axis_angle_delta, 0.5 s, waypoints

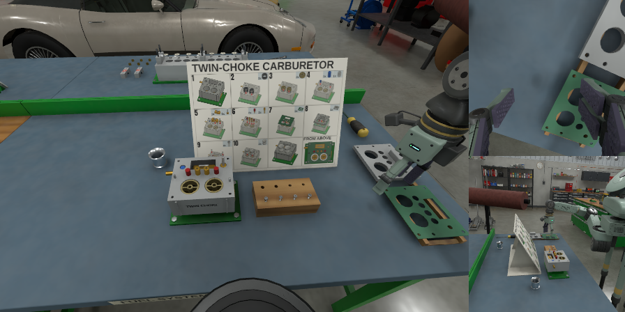R 596 -273 949, -1 0 -100, 63 -77 -1, 81. Base. Head 13 45. Camera 235 18 1316, 69 15 -70, 22 -98 0

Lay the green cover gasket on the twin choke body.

position: 2.3 -10.7 -3.1; rotation: -0.02 -0.01 -1.00 22.0
base: 0.0 0.0 0.0
